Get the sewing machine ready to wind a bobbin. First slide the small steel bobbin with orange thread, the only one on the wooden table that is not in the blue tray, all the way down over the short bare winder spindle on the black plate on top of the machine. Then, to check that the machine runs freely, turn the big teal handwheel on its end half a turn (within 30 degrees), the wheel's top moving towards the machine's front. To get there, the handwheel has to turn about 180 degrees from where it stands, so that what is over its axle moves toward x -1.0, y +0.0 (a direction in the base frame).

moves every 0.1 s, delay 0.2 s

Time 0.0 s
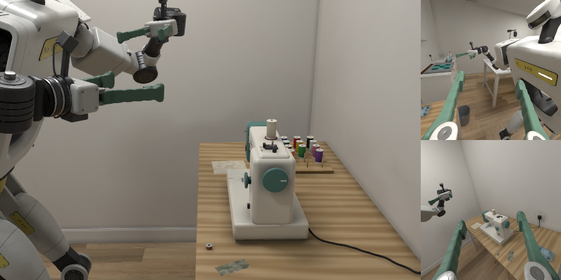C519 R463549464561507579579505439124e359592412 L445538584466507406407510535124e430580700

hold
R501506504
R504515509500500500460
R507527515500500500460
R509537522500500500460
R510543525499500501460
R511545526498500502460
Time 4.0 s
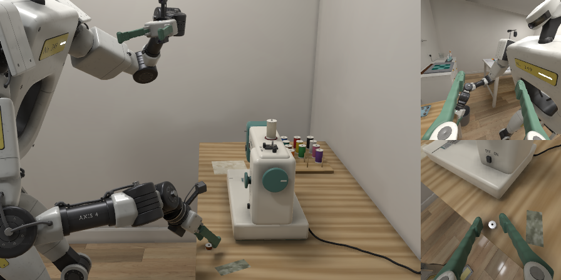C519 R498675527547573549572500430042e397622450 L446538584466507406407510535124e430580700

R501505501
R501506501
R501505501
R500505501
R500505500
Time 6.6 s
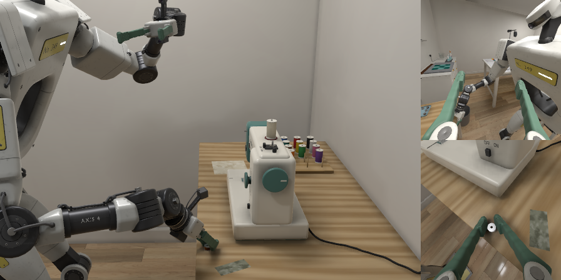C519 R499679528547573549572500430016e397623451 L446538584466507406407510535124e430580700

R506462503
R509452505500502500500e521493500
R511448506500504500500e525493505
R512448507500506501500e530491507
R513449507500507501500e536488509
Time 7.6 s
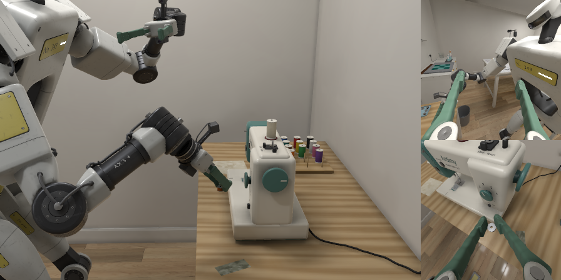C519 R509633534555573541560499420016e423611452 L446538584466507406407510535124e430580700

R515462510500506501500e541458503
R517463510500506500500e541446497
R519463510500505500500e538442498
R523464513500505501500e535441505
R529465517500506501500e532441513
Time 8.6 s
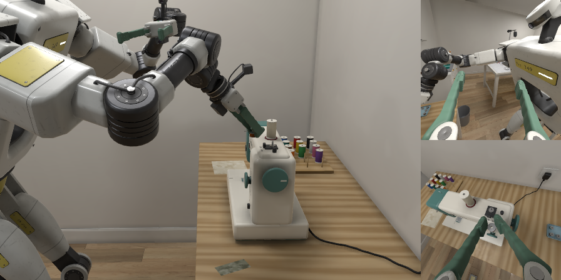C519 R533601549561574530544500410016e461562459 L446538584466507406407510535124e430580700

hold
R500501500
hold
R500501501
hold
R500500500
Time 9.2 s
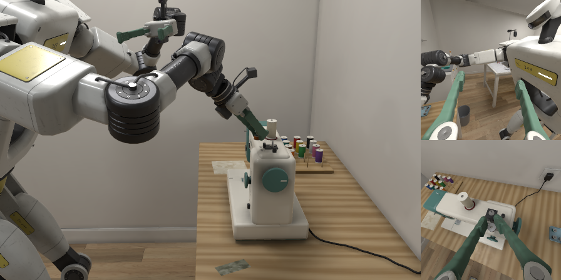C519 R535603549561573530545500411016e461560459 L445538584466507406407511535124e430580700

hold
hold
R504501501
R509501504
R515501507
R519501509
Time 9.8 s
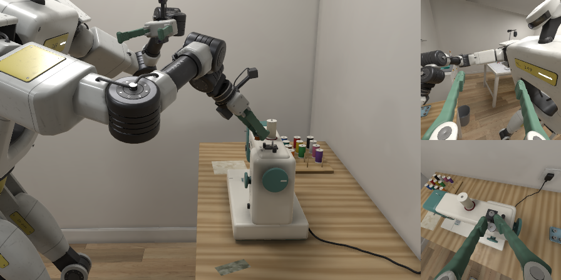C519 R536603550561573530545500411016e462560460 L445538584466507406407511535124e430580700

R519502509
R516502508
R511503505
R508503503
R504502502
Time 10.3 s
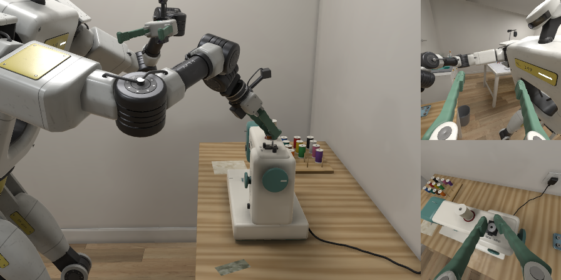C519 R545604554561574530545500411016e464559466 L446538584466507406407510535124e430580700

R501501501
hold
hold
hold
R500502500
R500503500
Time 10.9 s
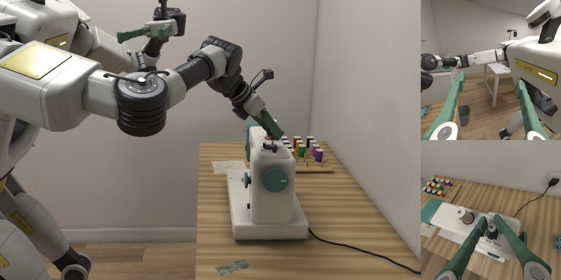C519 R547605555561573530545500411016e464560468 L446538584466507406407511535124e430580700

R500504500
R500505499
R500506499
R500506500
R500505501
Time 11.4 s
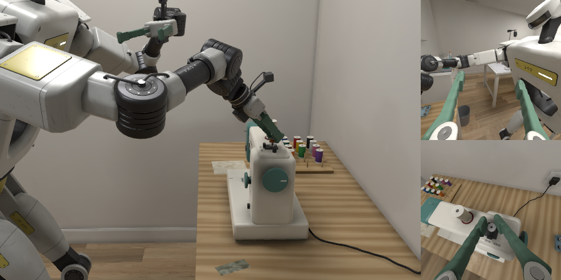C519 R547607555561573530545500411016e464561467 L446538584466507406407510535124e430580700

R500504500
R500504500
R500504500
R500503500
R500504500
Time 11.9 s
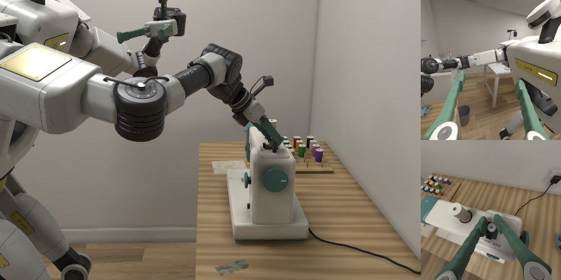C519 R547610555561573530545500411016e463562467 L445538584466507406407511535124e430580700

R500505500
R500507500
hold
R500501500
hold
R500501500500500500500
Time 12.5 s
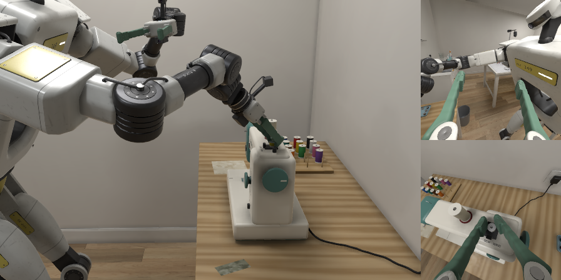C519 R547610555561573530545500410016e463562467 L445538584466507406407511535124e430580700

hold
hold
hold
hold
R500501500500500500512
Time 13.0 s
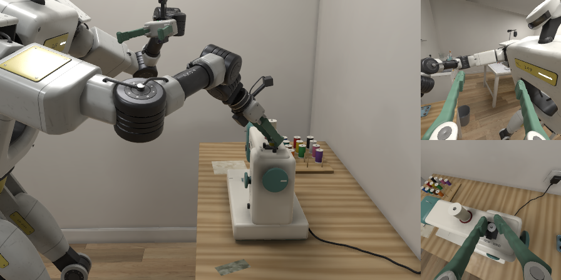C519 R547610555561573530545500411016e463562467 L445538584466507406407511535124e430580700

hold
R500500501
hold
R499495499
R496486494
R494482489503502503500
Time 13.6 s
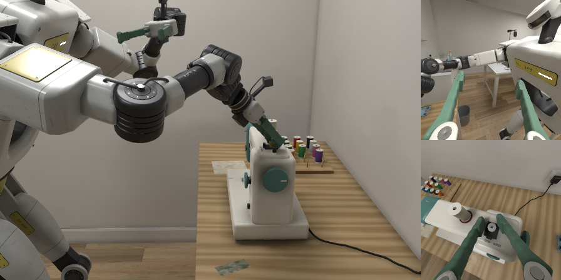C519 R547610555561573530545500411028e463562467 L446538584466507406407510535124e430580700

R494487486507506507500
R495494485510510510500
R496499487511511511500
R497502488511511511540
R498503488511511511540
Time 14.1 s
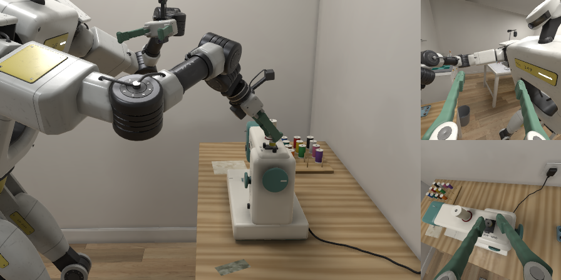C519 R544604549557575532536512408028e463560463 L445538584466507406407511535124e430580700

R498503489512511511540
R498504489512511511540
R498505489511511511540
R498506489511511511536e497497489
R498506490511511511500e496497488
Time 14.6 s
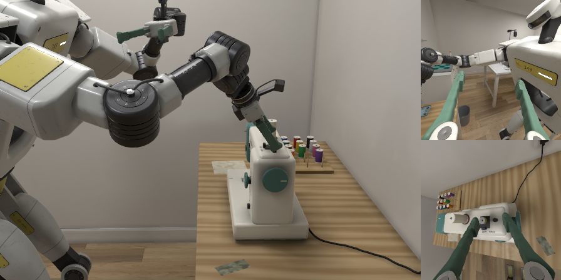C519 R543605543549579538512538408064e461563459 L445538584466507406407510535124e430580700

R498505489511511510500
R498505490512511511500
R499507490512511511500
R499506490511511510500
R499507490511511511500
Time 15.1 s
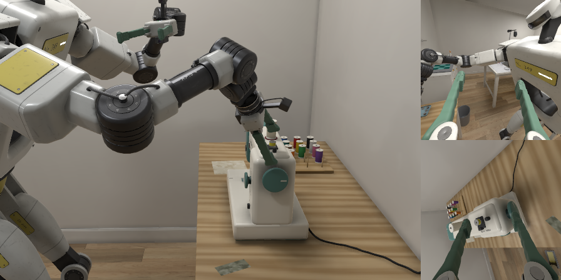C519 R541608537541579546483556419100e458564454 L445538584466507406407511535124e430580700

R499506491512511511500
R499506491512511511500
R499507491511511510500
R499507491511511510500
R499508491512511511500
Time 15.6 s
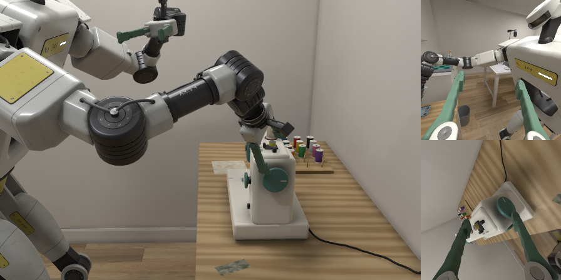C519 R541611532535576555455565439100e455569451 L445538584466507406407510535124e430580700

R499508491512510511500
R499508491511510510500
R499508492511511511500
R499508493512511511500
R500509493512511511500
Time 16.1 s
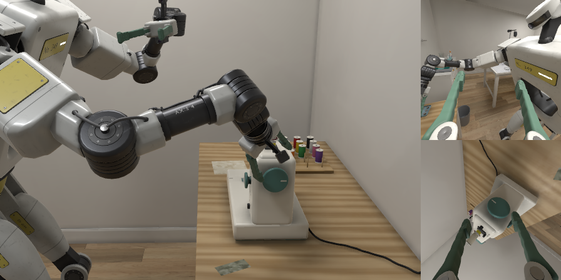C519 R541616527533570564432564465100e451575448 L446538584466507406407510535124e430580700

R500510494511511510500
R500510495509509508500
R500512496507506506500
R501513497504504504500
R501513499
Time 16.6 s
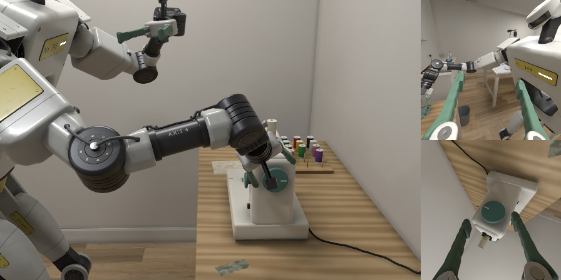C519 R540621523533562571416553493100e447582446 L446538584466507406407510535124e430580700

R501508500
R500504501500500500500
hold
hold
R500500500
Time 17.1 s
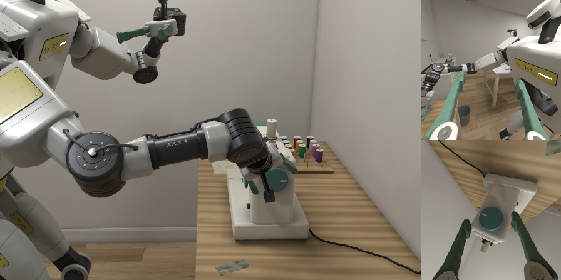C519 R541626523533561572414550498100e445584447 L446538584466507406407510535124e430580700

hold
R501502502500500500492
R503505506
R505509510
R506511513
R507511513
R505509511
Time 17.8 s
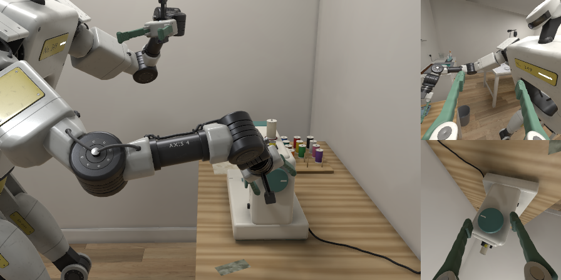C519 R542628525533561572413550498092e447585449 L445538584466507406407510535124e430580700

R503506507
hold
hold
R500500500500500500463
R500500500
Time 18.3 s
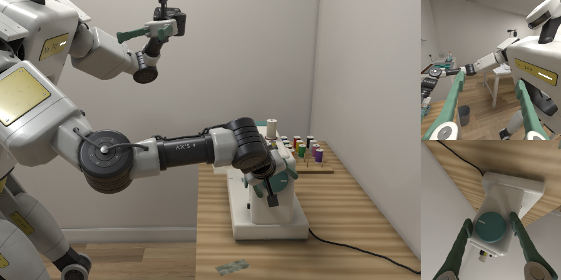C519 R544632530533561572414550498092e448585453 L445538584466507406407511535124e430580700

hold
hold
hold
hold
hold
hold
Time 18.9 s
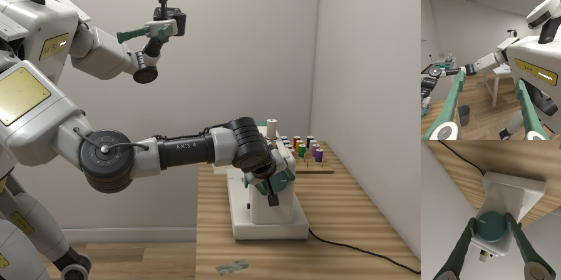C519 R544632530533561572414550498069e449585454 L446538584466507406407510535124e430580700

hold
hold
R499501499500500496500
R499501499500500491500
R500500499500500487500
R500500499500500484500
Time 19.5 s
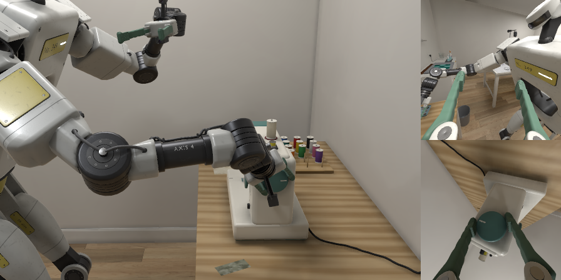C519 R545632530536559572416554498069e448586453 L446538584466507406407510535124e430580700

R500500500501500481500
R500500499501500481500
R500500499501500481500
R500500500501500481500
R500500499501501481500
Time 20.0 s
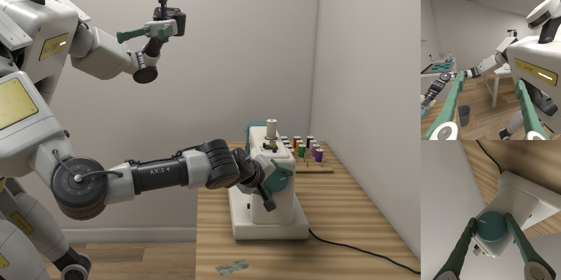C519 R545631530553544572437578498069e436597447 L445538584466507406407510535124e430580700

R499500499501501482500
R499500499501500482500
R499500499501500481500
R499500499501500481500
R499500499501501481500
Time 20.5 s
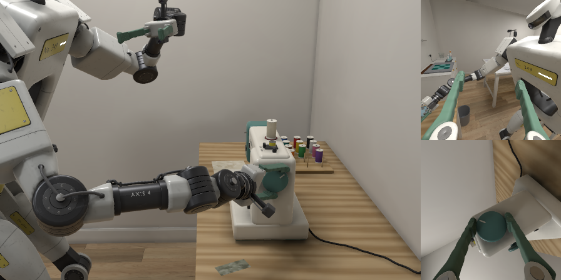C519 R546630530565523573468595499069e426606446 L446538584466507406407510535124e430580700

R499500499501501481500
R499500499501500482500
R499500499501500482500
R498500499501500481500
R498500499501500481500
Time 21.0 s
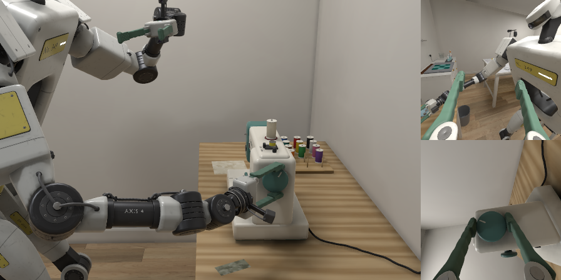C519 R546629530568498573504600499069e421611450 L446538584466507406407510535124e430580700

R498500499501500482500
R498500499502500482500
R498500499502500482500
R498500499501500485500
R498501499501500490500
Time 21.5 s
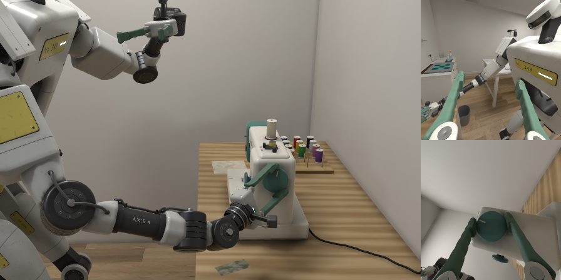C519 R546628530563473573538592500069e424613458 L446538584466507406407510535124e430580700

R498501499501500495500
hold
hold
R500500500500500500500
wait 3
R500500500500500500519
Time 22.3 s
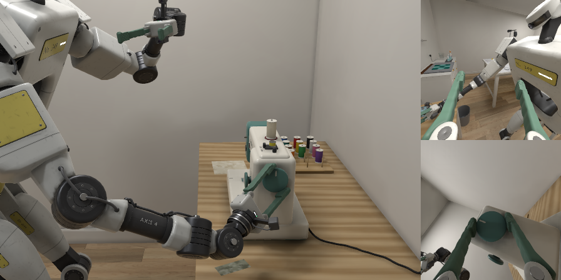C519 R545628530560465572550587501069e428613464 L446538584466507406407510535124e430580700

R499501499
hold
R499501499501499500500
hold
R500500500500500500500
hold
R500501500500500503500
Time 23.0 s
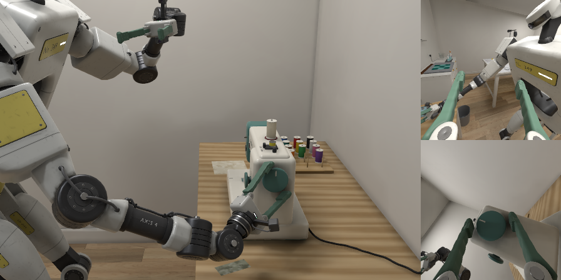C519 R545628530559464572550587502088e429613464 L445538584466507406407511535124e430580700

R500501500500500507500
R500501500500500512500
R500502500500500517500
R501502500499500519500
R500502500499500519500
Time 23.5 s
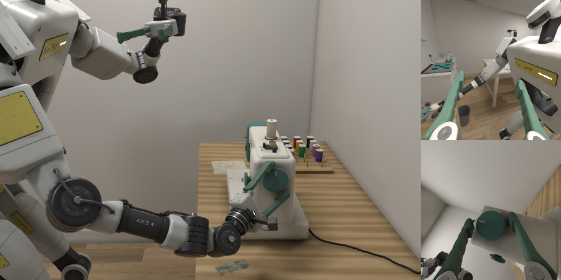C519 R545628530562471572541591501088e425613460 L446538584466507406407510535124e430580700

R501501499499500518500
R500502500500500518500
R500502500500500519500
R500503500499500519500
R500501500499499518500
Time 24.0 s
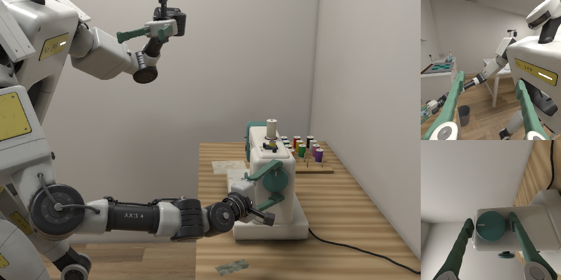C519 R546629530569495572507600501088e420612451 L446538584466507406407510535124e430580700

R500502500500499519500
R500501500500500519500
R499502501499500519500
R500502500499500519500
R500501499499499518500
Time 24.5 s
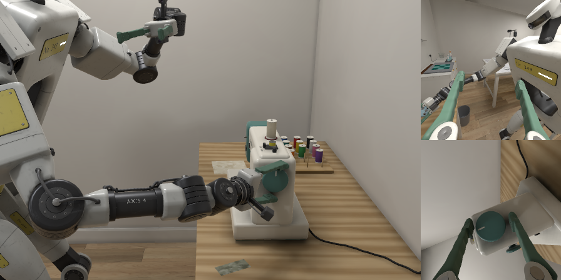C519 R545630530566520573471596500088e423608446 L446538584466507406407510535124e430580700

R499501499499499518500
R499501500499500519500
R499502501500500520500
R499501500500500519500
R498501500499499519500
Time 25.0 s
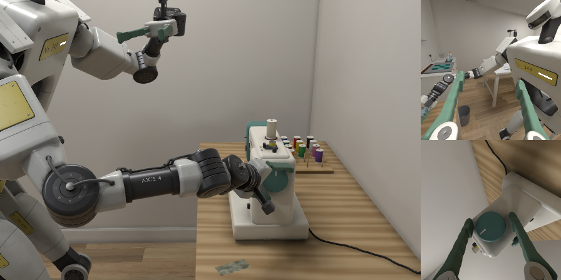C519 R545631530555542572440580499088e433599446 L446538584466507406407510535124e430580700

R498501501499499519500
R499501500499500516500
R499501500499500512500
hold
R500500500500500502500
